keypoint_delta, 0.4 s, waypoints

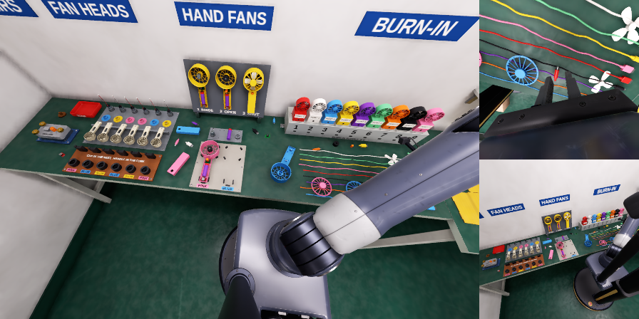R 611 659 298, -2 100 3, 87 0 49, 26. Base. Camera 743, 0 87 50, 100 0 0

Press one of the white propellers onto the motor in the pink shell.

R619518486506500489501500497 B500500500
